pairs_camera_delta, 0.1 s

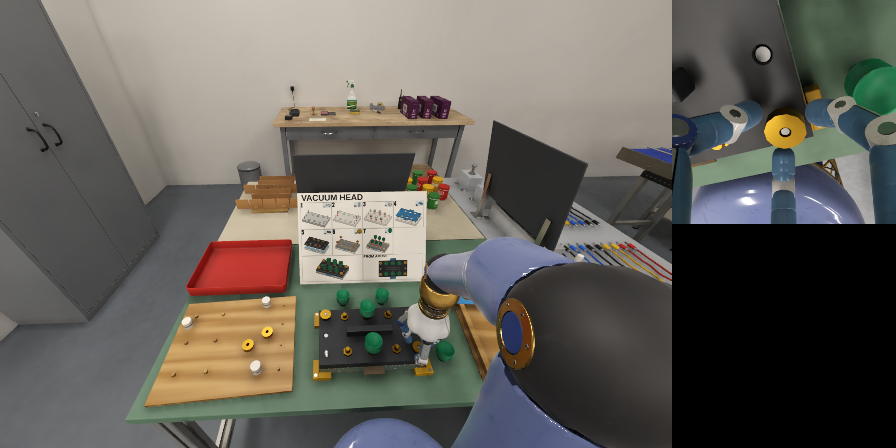R 200 295 617, 0 81 59, 72 41 -56, 36, tips 0 -26 147, 23 13 147, -23 13 146. Base. Head -3 36. Camera 664, 0 -81 -58

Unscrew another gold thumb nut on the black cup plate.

position x=+0 y=+0 z=+0 rotation rx=+0.0 ry=+0.7 rz=+0.6 grip=+1 index index_x=+0 index_y=+0 index_z=+0 middle middle_x=+0 middle_y=+0 middle_z=+0 | base forward=+0 left=+0 turn_left=+0.0
